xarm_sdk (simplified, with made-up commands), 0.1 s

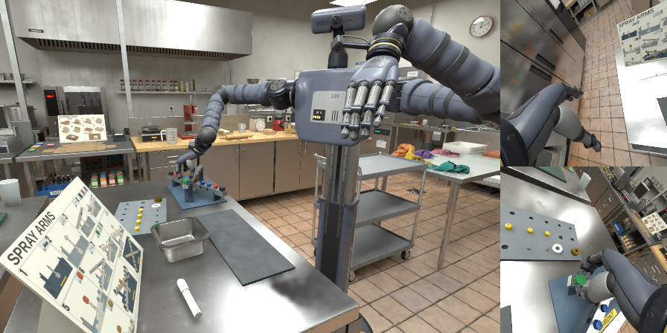R 361 -516 1030, 0 1 -100, 31 -95 -1, 17, tips 14 31 124, 24 63 125, 5 61 124, -10 43 56, -22 42 51. L 562 238 1329, 0 0 -100, -100 0 0, 96, tips 15 12 123, 21 -106 124, 4 -106 125, -13 -107 122, -28 -104 102. Base. Camera 1100 383 1392, -77 -58 -26, -60 80 1
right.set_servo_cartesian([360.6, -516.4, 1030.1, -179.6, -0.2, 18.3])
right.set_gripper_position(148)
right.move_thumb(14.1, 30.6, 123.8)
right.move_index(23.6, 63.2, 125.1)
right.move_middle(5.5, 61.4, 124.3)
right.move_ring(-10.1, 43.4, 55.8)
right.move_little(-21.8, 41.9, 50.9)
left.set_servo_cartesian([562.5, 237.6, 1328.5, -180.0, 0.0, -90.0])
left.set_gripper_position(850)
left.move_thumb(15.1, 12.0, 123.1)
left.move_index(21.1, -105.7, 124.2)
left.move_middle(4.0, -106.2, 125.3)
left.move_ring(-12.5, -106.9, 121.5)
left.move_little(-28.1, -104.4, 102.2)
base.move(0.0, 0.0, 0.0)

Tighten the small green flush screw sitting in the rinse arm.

right.set_servo_cartesian([362.2, -516.9, 1029.9, -179.9, -0.1, -7.6])
right.set_gripper_position(20)
right.move_thumb(18.1, 45.9, 118.8)
right.move_index(22.3, 55.1, 122.8)
right.move_middle(5.5, 56.5, 122.6)
right.move_ring(-10.2, 43.0, 55.8)
right.move_little(-21.5, 41.9, 50.9)
left.set_servo_cartesian([563.3, 237.3, 1328.1, -180.0, 0.0, -90.0])
